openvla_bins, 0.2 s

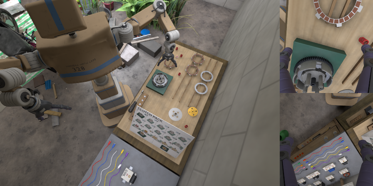R -445 107 719, 4 39 92, 93 -35 11, 126, tips 0 -74 146, 0 74 147. L 238 -241 1194, 10 45 89, 98 9 -16, 126, tips 0 78 144, 0 -77 145. Base. Camera 1961, -4 -39 -92

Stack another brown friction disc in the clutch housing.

128 128 128 128 128 128 255 128 128 128 128 128 128 135 118 138 122 117 103 255 128 128 128 128 128 128 128 128 128
